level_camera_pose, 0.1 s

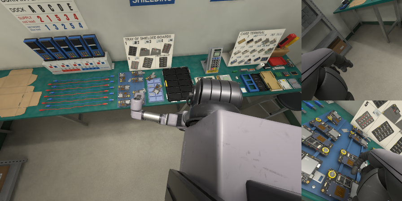R -105 838 369, 0 100 0, 1 0 100, 33, tips 15 12 113, 24 77 109, 5 43 74, -11 40 66, -27 38 59. L -222 706 -375, 0 100 0, 97 0 -24, 96, tips 15 12 123, 26 -105 124, 5 -106 125, -16 -106 122, -40 -102 103. Base. Head -76 66. Camera 872, 0 91 41, 100 0 0
R474710342500600500501500600033t500500500i500500500m500500500r500500500l500500500 L444676156500600500597500476096t500500500i500500500m500500500r500500500l500500500 B500500500 E500500

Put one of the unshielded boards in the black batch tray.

R474710342500600500501500600030t500504496m500500499
